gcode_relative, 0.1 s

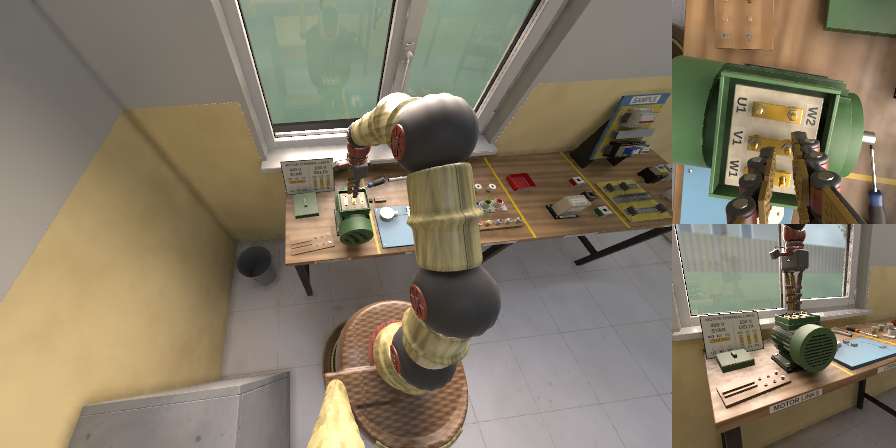R 628 44 221, -1 0 -100, 98 20 -1, 14. Camera 46 185 950, 51 -6 -86, -11 -99 0

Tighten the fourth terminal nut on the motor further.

G91 G1 X-5.3 Y-0.1 Z-0.1 A0.0 B0.0 C3.2 S14.4
